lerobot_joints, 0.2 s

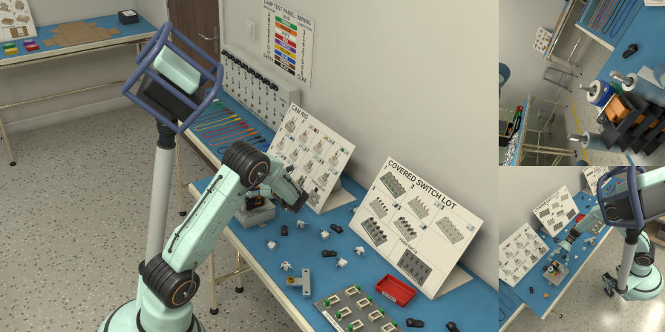R joints -38 28 107 88 65 38, 247 517 194, -40 88 -25, 10 -23 -97, 142, tips 0 -82 147, 71 41 146, -71 41 147. Torso joints 189. Base. Camera 88 -1042 1284, 7 83 -55, 100 -9 -1
{"j1.pos": -38.3, "j2.pos": 27.7, "j3.pos": 107.5, "j4.pos": 87.7, "j5.pos": 65.2, "j6.pos": 38.4, "grip.pos": 100, "thumb_x.pos": 0.0, "thumb_y.pos": -82.4, "thumb_z.pos": 146.7, "index_x.pos": 71.3, "index_y.pos": 40.9, "index_z.pos": 146.5, "middle_x.pos": -70.8, "middle_y.pos": 40.8, "middle_z.pos": 146.7, "t1.pos": 188.7, "forward.pos": 0.0, "left.pos": 0.0, "turn_left.pos": 0.0}

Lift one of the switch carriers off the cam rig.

{"j1.pos": -39.7, "j2.pos": 28.8, "j3.pos": 106.3, "j4.pos": 87.9, "j5.pos": 63.9, "j6.pos": 38.6, "grip.pos": 100, "thumb_x.pos": 0.0, "thumb_y.pos": -81.9, "thumb_z.pos": 146.1, "index_x.pos": 71.4, "index_y.pos": 41.3, "index_z.pos": 146.1, "middle_x.pos": -70.5, "middle_y.pos": 40.9, "middle_z.pos": 146.0, "t1.pos": 188.7, "forward.pos": 0.0, "left.pos": 0.1, "turn_left.pos": 0.0}
